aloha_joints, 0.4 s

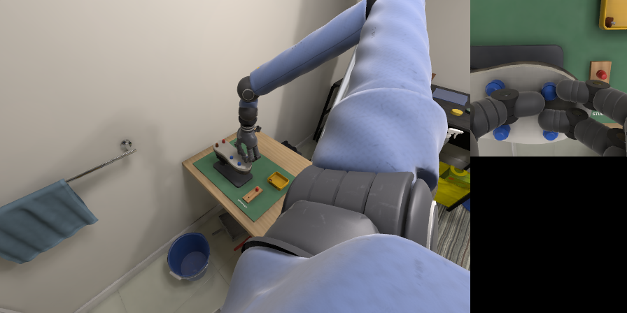R joints -29 111 -3 117 -52 2 -46, 513 -629 165, 0 0 -100, -98 20 0, 2, tips 0 -16 159, 15 16 161, -15 1 155. Torso joints 828. Base. Head -50 44. Camera 108 -73 848, 46 -55 -70, -76 -65 0
[-0.508, 1.929, -0.051, 2.039, -0.914, 0.029, -0.801, 0.01, 0.000, -0.016, 0.159, 0.015, 0.016, 0.161, -0.015, 0.001, 0.155, 0.828, 0.000, 0.000, 0.000, -0.868, 0.767]

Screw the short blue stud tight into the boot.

[-0.525, 1.857, 0.035, 2.020, -1.011, 0.009, -0.014, 0.00, 0.000, -0.004, 0.151, 0.015, 0.003, 0.155, -0.015, 0.001, 0.155, 0.828, 0.000, 0.000, 0.000, -0.868, 0.767]
